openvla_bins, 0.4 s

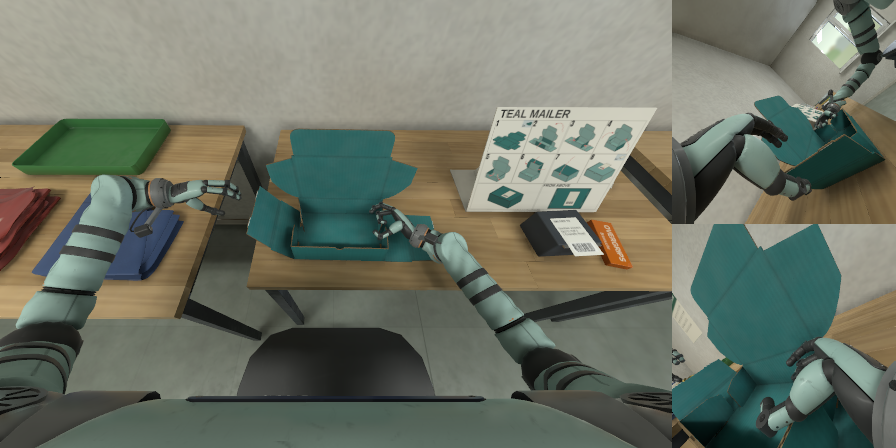R 97 -6 618, -98 14 12, -7 -88 47, 36, tips 17 6 93, 13 71 94, 5 37 62. L -260 -48 540, 63 31 71, -73 53 42, 58, tips 13 -4 104, 17 -75 106, 4 -75 105. Base. Head 0 52. Camera 596, 0 -54 -84

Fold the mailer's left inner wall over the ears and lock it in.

128 128 128 128 129 128 121 127 127 128 128 128 128 128 128 128 117 143 147 126 140 109 182 128 128 128 128 128 128 128 128 128 128 128 128 128 128
